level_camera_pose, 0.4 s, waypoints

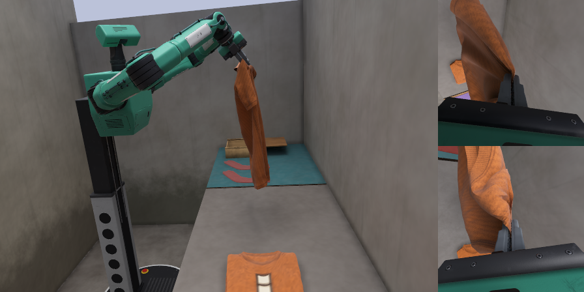R 109 48 1355, 57 77 29, 81 -58 -8, 3. L 138 47 1700, 52 76 -39, 81 -58 -6, 3. Base. Camera 840, -2 28 96, 100 8 0
R527512589557577529581442492003 L535512675552576461581442494003 B500500500

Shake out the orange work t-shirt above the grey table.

R527505588553581525585448492000 L535505675548581466584447493000
